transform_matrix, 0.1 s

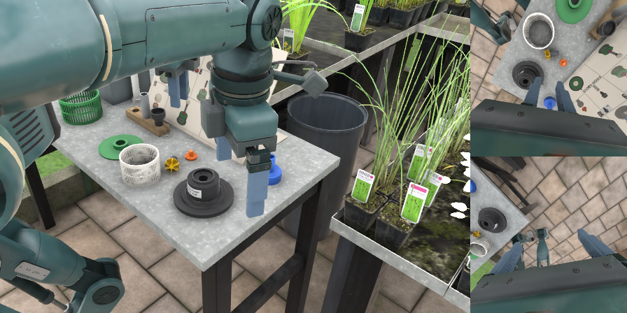R 397 -273 1077, 0 0 -100, 0 -100 0, 110. L 406 133 988, -1 1 -100, 63 78 0, 30. Base. Camera 249 -663 1409, 28 76 -58, 94 -33 2
right matrix: 1.000 0.000 0.000 0.397 0.000 -1.000 0.001 -0.273 0.000 -0.001 -1.000 1.077; gripper: 0.110
left matrix: -0.779 0.627 -0.007 0.406 0.627 0.779 0.012 0.133 0.013 0.005 -1.000 0.988; gripper: 0.030
base: 0.000 0.000 0.000

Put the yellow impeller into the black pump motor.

right matrix: 1.000 0.000 0.000 0.397 0.000 -1.000 0.000 -0.273 0.000 0.000 -1.000 1.077
left matrix: -0.739 0.673 -0.021 0.404 0.673 0.740 0.021 0.134 0.030 0.001 -1.000 0.982
